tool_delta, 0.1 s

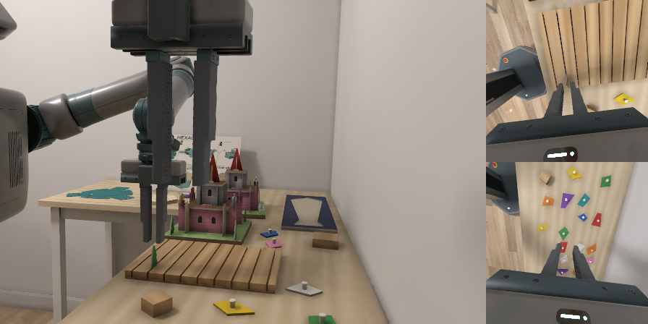R -61 52 370, 0 100 0, 98 0 -21, 30. L -186 251 779, 0 100 0, 99 0 -16, 18. Base. Camera 340, 0 11 99, 100 -3 0

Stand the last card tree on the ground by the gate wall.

R500500500 L499500502500500500500 B500500500
